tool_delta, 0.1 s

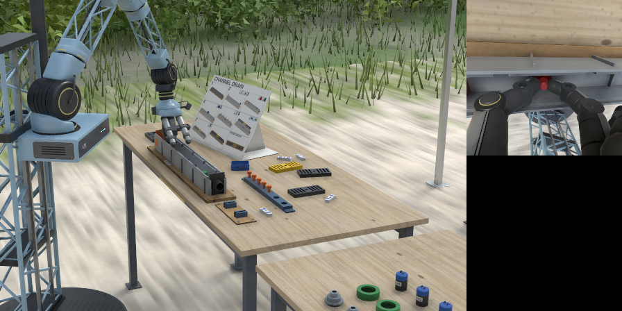R -252 860 2943, 9 98 -16, 38 -18 -91, 7, tips 0 -17 175, 30 126 155, 0 13 177, -30 125 157. Base. Camera 925, 0 30 96, 100 0 0

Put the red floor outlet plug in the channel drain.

R500502503505500500493t500517492i500500500m500473487r500501499 B500500500
